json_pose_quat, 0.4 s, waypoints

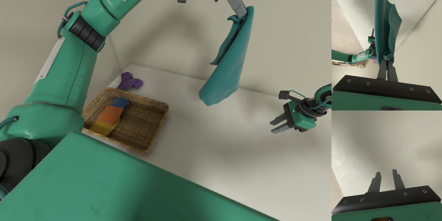R 544 -309 172, 1 14 -99, 100 1 1, 32. L 596 -7 529, 13 -76 -64, 99 6 12, 5. Base. Head 22 52. Camera 125 27 622, 57 23 -79, 38 -93 0
{"right": {"position": [0.544, -0.309, 0.172], "rotation": [0.048, -0.701, -0.709, -0.052], "gripper": 0.032}, "left": {"position": [0.596, -0.007, 0.529], "rotation": [0.345, 0.639, 0.642, -0.246], "gripper": 0.005}, "base": [0.000, 0.000, 0.000], "head": [0.386, 0.906]}

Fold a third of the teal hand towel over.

{"right": {"position": [0.544, -0.309, 0.171]}, "left": {"position": [0.538, -0.043, 0.541], "rotation": [0.353, 0.630, 0.631, -0.284], "gripper": 0.000}}
